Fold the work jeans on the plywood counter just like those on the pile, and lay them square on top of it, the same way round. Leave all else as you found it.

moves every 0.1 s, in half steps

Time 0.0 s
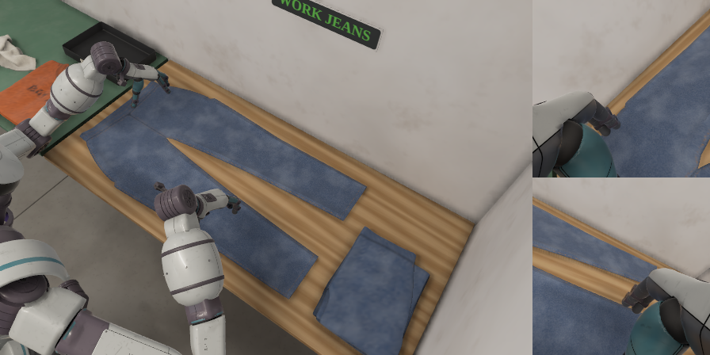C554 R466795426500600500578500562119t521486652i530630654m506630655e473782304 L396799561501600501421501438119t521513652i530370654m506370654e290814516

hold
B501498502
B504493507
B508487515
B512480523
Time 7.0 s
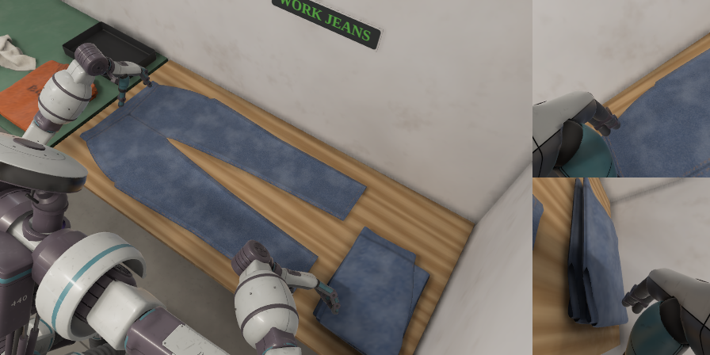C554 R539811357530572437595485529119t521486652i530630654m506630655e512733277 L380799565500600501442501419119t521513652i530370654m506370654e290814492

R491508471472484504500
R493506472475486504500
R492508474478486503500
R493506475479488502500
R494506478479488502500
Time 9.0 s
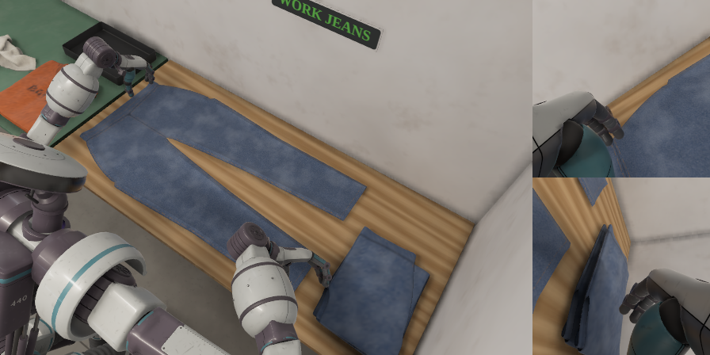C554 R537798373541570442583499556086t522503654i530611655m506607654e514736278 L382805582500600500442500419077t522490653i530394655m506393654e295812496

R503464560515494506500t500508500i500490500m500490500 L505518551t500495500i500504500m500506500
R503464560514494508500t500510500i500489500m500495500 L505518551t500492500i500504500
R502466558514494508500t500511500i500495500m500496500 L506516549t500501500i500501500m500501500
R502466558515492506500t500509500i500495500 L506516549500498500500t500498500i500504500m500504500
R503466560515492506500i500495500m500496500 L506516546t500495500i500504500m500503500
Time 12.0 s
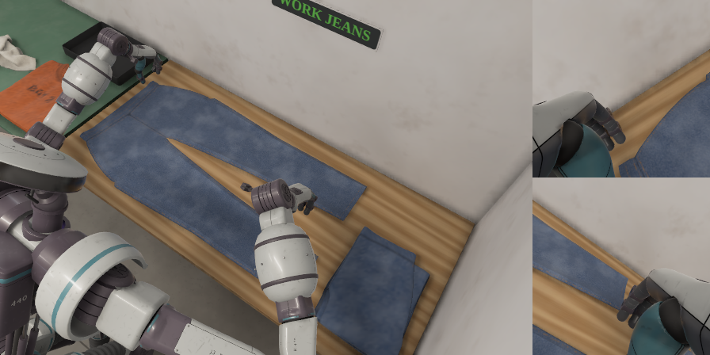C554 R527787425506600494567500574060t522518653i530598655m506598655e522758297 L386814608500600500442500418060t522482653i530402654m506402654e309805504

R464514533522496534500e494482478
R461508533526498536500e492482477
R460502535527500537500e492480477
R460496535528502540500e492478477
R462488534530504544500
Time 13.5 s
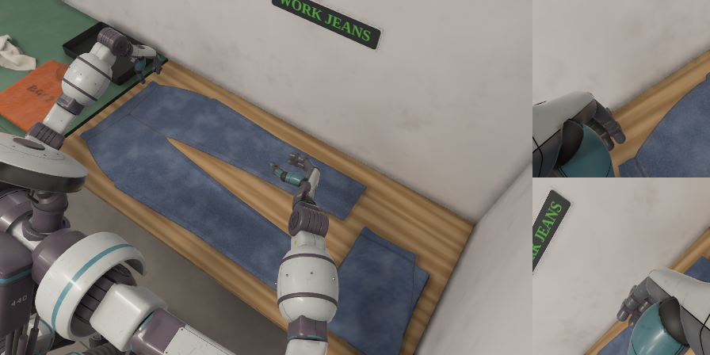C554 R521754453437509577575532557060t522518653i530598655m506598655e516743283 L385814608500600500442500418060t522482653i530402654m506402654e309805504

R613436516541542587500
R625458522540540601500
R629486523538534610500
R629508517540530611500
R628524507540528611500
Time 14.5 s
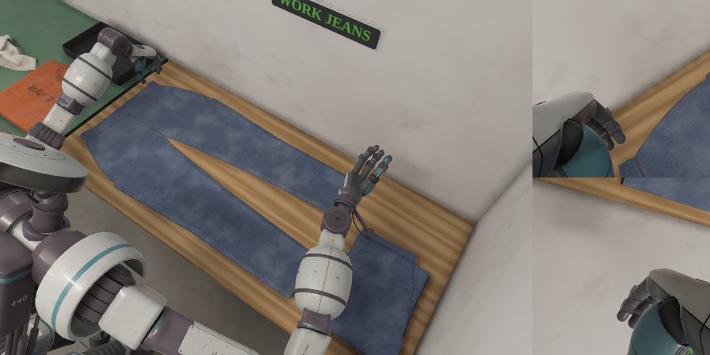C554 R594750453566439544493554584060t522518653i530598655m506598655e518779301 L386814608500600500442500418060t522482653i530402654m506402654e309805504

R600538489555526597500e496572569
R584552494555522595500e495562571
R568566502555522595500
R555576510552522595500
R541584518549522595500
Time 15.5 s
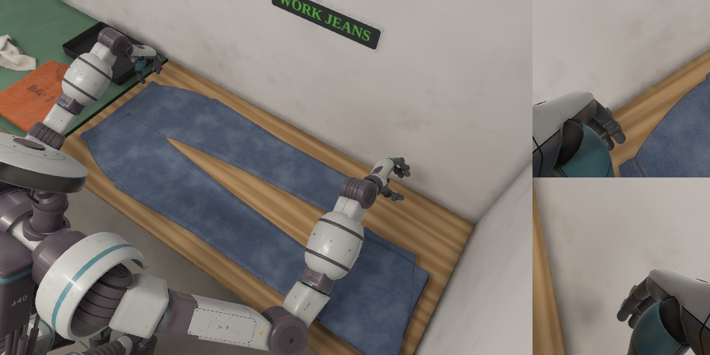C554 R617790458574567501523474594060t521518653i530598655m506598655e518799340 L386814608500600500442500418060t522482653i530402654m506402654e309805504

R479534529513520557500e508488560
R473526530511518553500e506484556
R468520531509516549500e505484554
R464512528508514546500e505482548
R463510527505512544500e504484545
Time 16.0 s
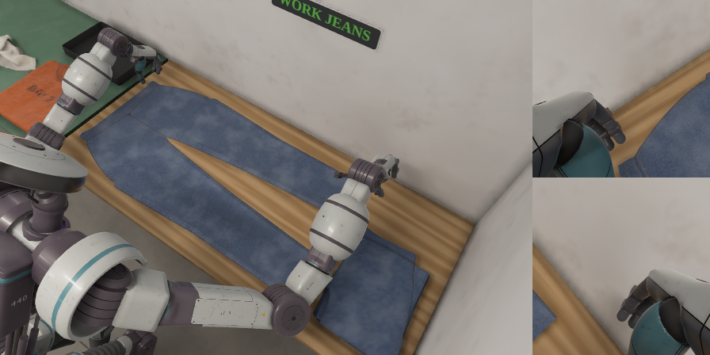C554 R607797466536593500547482586060t522518653i530598655m506598655e519795354 L386814608500600500442500418060t522482653i530402654m506402654e309805504

R464504526504510538500e505482541
R465504524502508534500e503484537
R469498519502508528500e502484531
R471494519501506526500e502486528
R474496515502504521500e501490526
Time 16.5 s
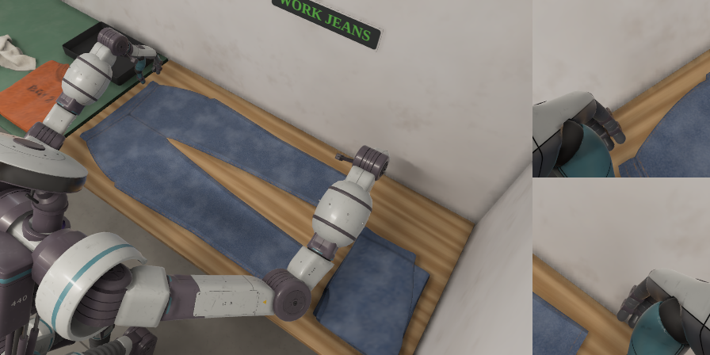C554 R597797472509600500556495583060t521518653i530598655m506598655e520791363 L385814608500600500442500418060t522482653i530402654m506402654e309805504

R479494512500504517500e500490520
R484496508501504513500e501492516
R490496507500502510500e502492511
R494498505
hold
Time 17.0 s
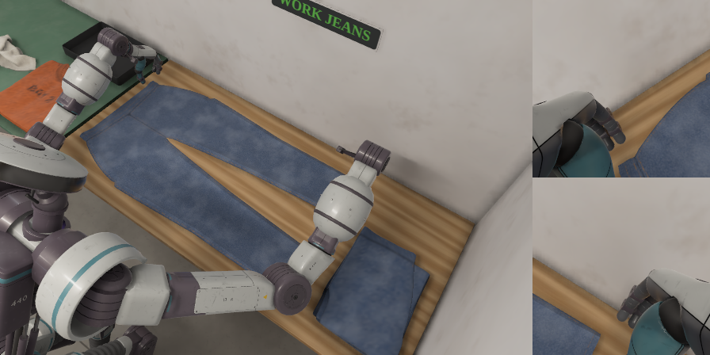C554 R593797473500600500558500582060t521518653i530598655m506598655e520789367 L386814608500600500442500418060t522482653i530402654m506402654e309806504

hold
hold
R501520513t500504500i500496500m500496500 L500508507t500496500i500503500m500503500
R503538527t500505500i500495500m500495500 L501516516t500495500i500505500m500505500
R504550535i500495500m500495500 L501522518t500495500m500505500
R505548534t500504500i500496500m500495500 L501524516t500496500i500505500m500505500
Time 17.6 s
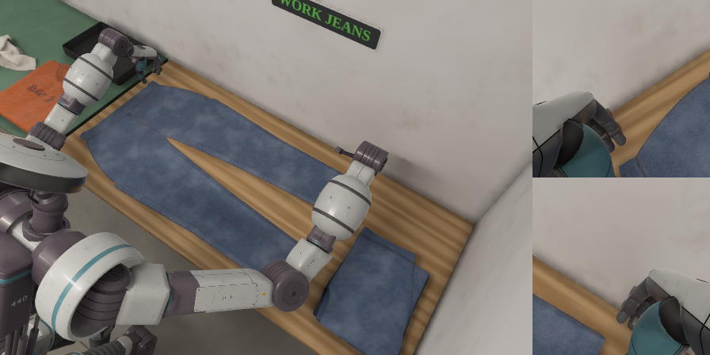C554 R594803478500600500558500582052t522522654i530594655m506594654e519791370 L386817611500600500442500418052t522478653i530406655m506406654e310805505

R503550530t500504500m500499500 L498524509t500498500i500502500m500501500
R503548522t501515498i500491499m500495499 L499524504t500487498i500508499m500504499
R503550520t500501500i500499500m500499500 L499524504t500499500i500501500m500501500
R501554518 L499526504t500494499i500505499m500503499
R501556516 L500528503t500505501i500497501m500500501
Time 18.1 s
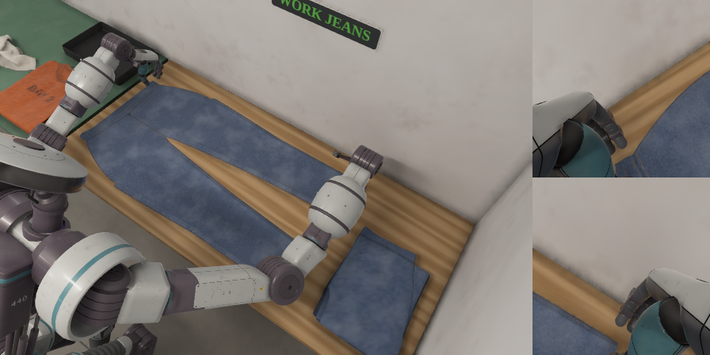C554 R594817484500600500558500582041t522528653i530589654m506590654e516794375 L386823613500600500442500418041t522472653i530411654m506409654e310807504

R502554511 L500526503
R500554507 L500526500
R499554504 L500524500i500499500
R500538503 L500520500
R503520500 L500512500
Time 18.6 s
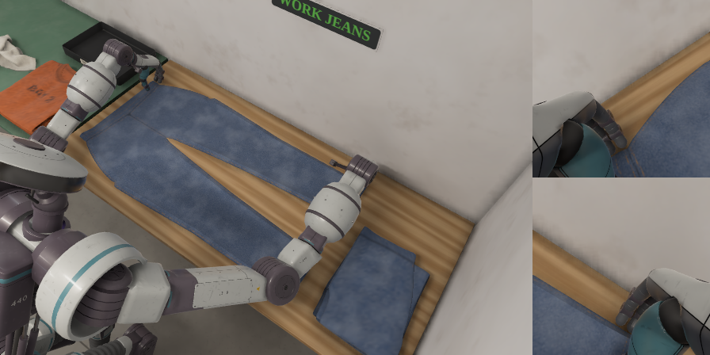C554 R594830486500600500558500582045t522525653i530590655m506590654e513798376 L386830613500600500442500418045t522475653i530409655m506409655e310809502

R501508498 L500510500
R498508499 L500508500
R500508500 L500510500
R500510500 L500510500
hold
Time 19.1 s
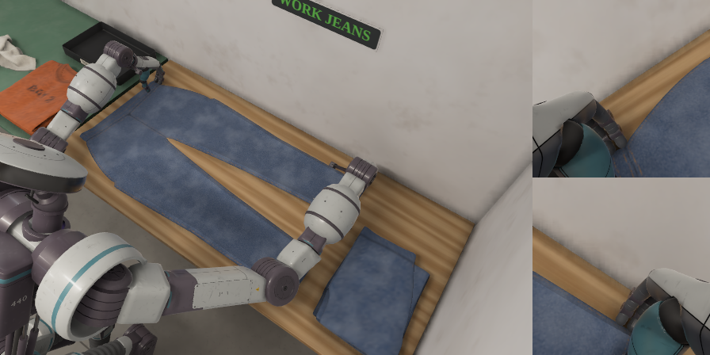C554 R595832486500600500558500582045t522525653i530590655m506590654e513799376 L386832613500600500442500418045t522475653i530409655m506409655e310810502

hold
Lt499500500
hold
Rt500501500i500498500m500498500 L500508500t500498500i500502500m500502500
R498506499t500504499i500497499 L498508499t500497500i500503500
R497506498t501514497i500491498m500495499 L498508496t501488498i500508499m500505499
R497506498t502526494i500484497m500492498 L498508496t502475494i500516496m500509497
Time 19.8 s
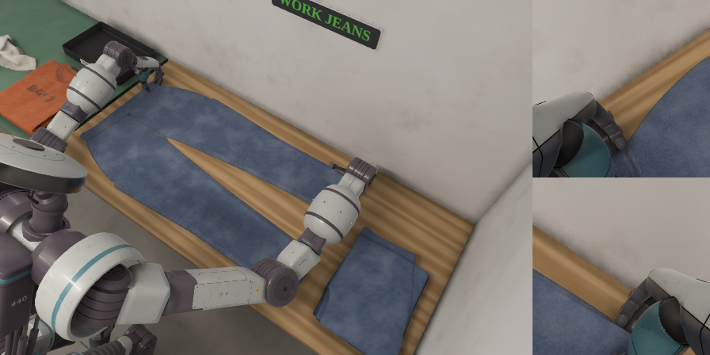C554 R594832486500600500558500582033t522533652i530585653m506587654e513799376 L385832612500600500442500418036t522470653i530414654m506413654e310810502

R498506496t503533490i500480495m500489497 L498508496t503465489i500522494m500513496
R498504496t502526491i500483495m500490497 L497506498t503470490i500518494
R498502496t501516494i500488496m500491498 L498504496t502481493i500512496m500509498
R498498496t501512496i500490497m500494499 L496502495t501488496i500510497m500506499
R498498496t501512496i500489497m500495500 L496502495t501487496i499511497m500506499
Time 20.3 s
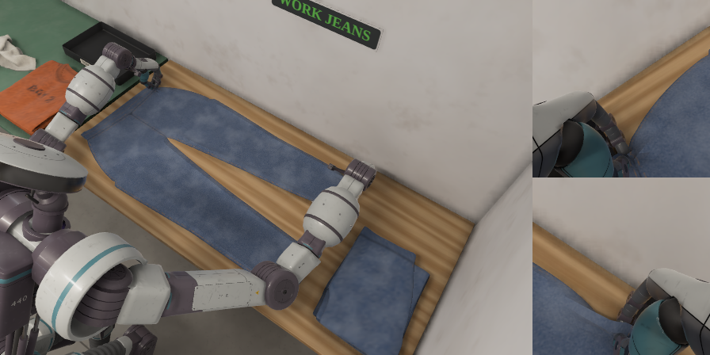C554 R593833485500600500558500582000t524554647i530573651m506574651e513800374 L385832611500600500442500418000t524447647i530427651m506426651e309811501

R496500495t501513496i499487497m500495500 L495502496t501486495i499513496m500506499
Rt501514495i499485496m500495499 L495504496t501486495i499515496m500506499
R498502496m500495499 L496504495m500506499
R495502496t501516493i500483494m500494498 L496504495t502484494i500517495m500506498
R495502496t502519492i500481493m501493498 L495506494t502481492i500518493m501507497
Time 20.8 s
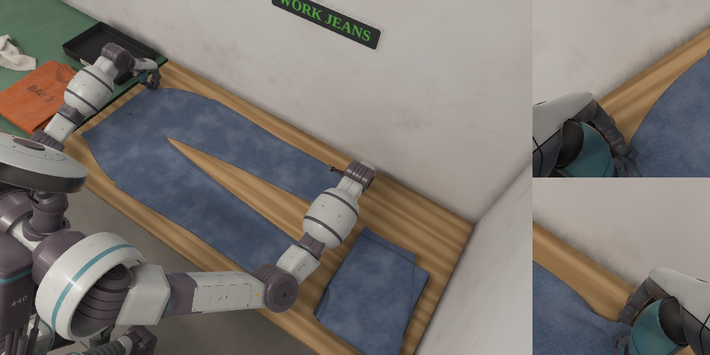C554 R592832483500600500558500582000t523553648i530572653m506570652e512801372 L384832610500600500442501418000t523447649i529427653m506429652e307811500

R496502495t502520492 Lt502480492i500519493m501508498
R496502495i499481493 L495506496t502480491
R498502496t502521491i499480492m500493497 L495506496t502479491i500520492m500507497
Ri499479492 L495506496i500521492m500508497
Rm500492497 Lt502478491
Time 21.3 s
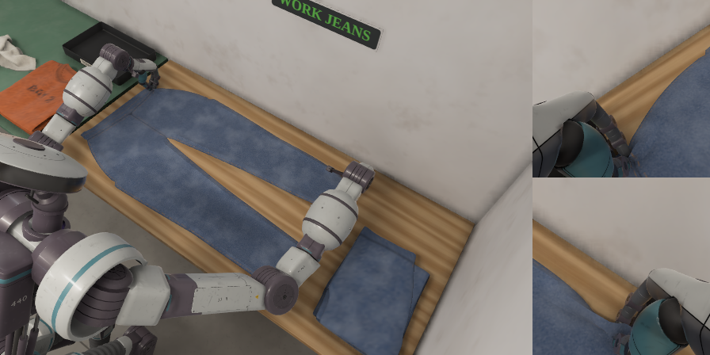C554 R592832482500600500558500582000t523554649i531572654m506570652e512802371 L383832609500600500442501418000t523446649i530428654m506431653e306812499

Rt502521490
Rt502522490i498478491 Lt502477490i498521491m500508496
Li498522491m500509496
Rm500492497
R500504500 L500506500t503477489i501523491
hold
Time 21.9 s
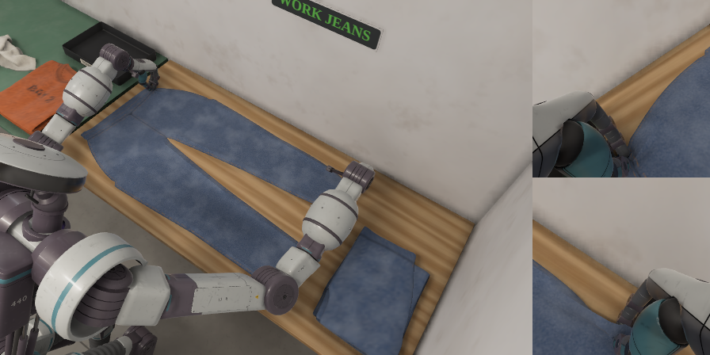C554 R592832482500600500558500582000t522554649i528572654m505569653e512802371 L383832609500600500442500418000t522446650i529428654m505432653e306812499

Rt503523490 Lt503476489i500523491
hold
R500502500i501477491 L500504500m501508496
R501496498m501492496 L499498502i499523490
R501486498 L499490502m501508496
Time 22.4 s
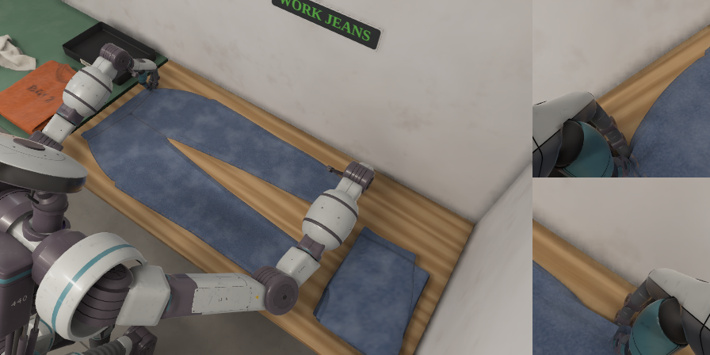C554 R592832482500600500558500582000t522555650i533570654m506569653e513802371 L383831609500600500442500418000t523446650i531428654m506433653e306812499

R501472498501500498500t503523489m501491496 L498480499502500501500
R498462496 L498470496503500500500
R496456492504500498500 L495462494504500498500
R494452488504500498500 L493458492502500497500
R490450483504500498500i496479491 L491456488502500497500
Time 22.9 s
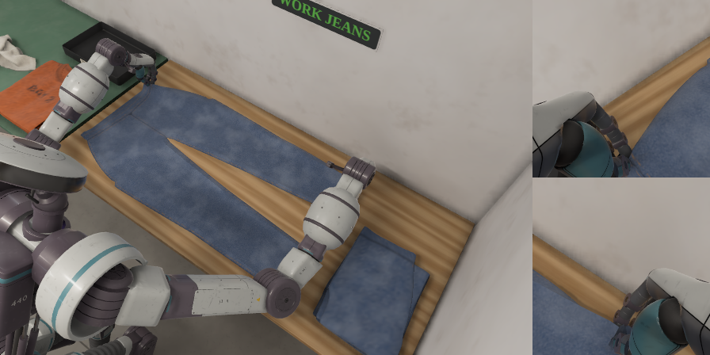C554 R591821481502600503558497582000t523555650i533570654m506568653e514801368 L382823608502600502442503418000t523446650i531429654m506433653e304811500

R487446481504500498500t503524489 L489454487505500496500
R483446475505500496500 L486454482505500496500
R481446471505500496500i497478490m501491496e510496460 L483452480505500496500
R478450469505500496500 L482454477505500496500
R476452465507500498500 L481458476505500496500
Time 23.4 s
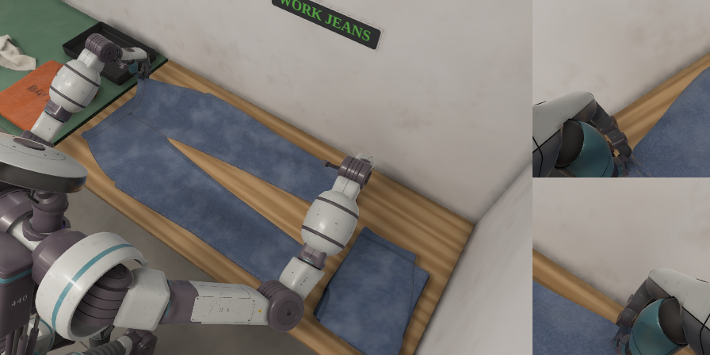C554 R586807474506600508558490581000t521555650i528571654m506568653e516800359 L379811602505600508442509419000t523446650i531429654m506433653e298810498

R474456461507500498500 L477460473505500496500
R472456457505500496500i501477490 L477462471506500495500
R469458455505500496500 L475464467506500495500
R465462452507500498500 L473466465506500495500
R463466448507500498500 L472468464506500495500
